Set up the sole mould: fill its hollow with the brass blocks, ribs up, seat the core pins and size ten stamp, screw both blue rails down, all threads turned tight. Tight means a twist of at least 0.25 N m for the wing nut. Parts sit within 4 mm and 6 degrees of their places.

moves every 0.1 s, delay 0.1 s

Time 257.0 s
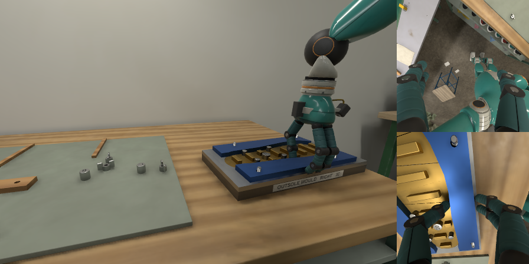C516 R559544347496600498522499403048t500467645i512531646m488534647e603436310 L404437203500600500569500572126t500575645i512426647m488426647e419414140 E454516

R500492500
R499488500i500501500
R499487500
R500490500
R500495500i500501500
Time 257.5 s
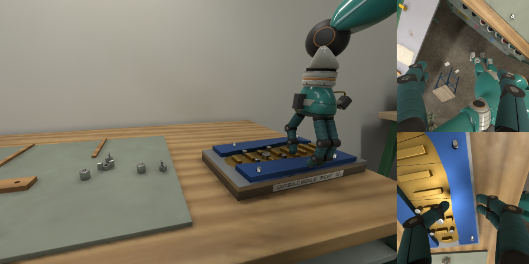C516 R559539347496600498522499403050t500466645i512532646m488534647e602433308 L404437203500600500569500572126t500575645i512426647m488426647e419414140 E454516

hold
hold
hold
R500493500t500508500i500492500m500492500
R499485500t500511500i500488500m500488500
R494481498t500511500i500488500m500488500
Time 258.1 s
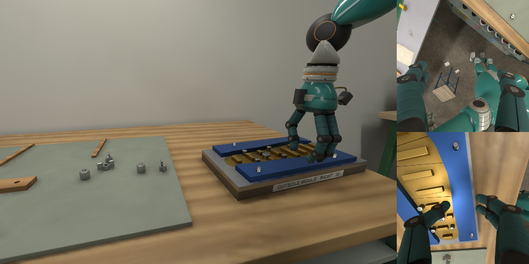C516 R559537347496600498522499402043t500470645i512529646m488530647e602432307 L404437203500600500569500572126t500575645i512426647m488426647e419414140 E454516

R487481495t500503500i500498500m500498500
R477488492500501500500t500511497i500492498m500492498
R466496488500503500500t500501500i500499500m500498500
R453501484500503499500t500510497i500492498m500491498
R444502480499503499500t500499502i500500501m500499501
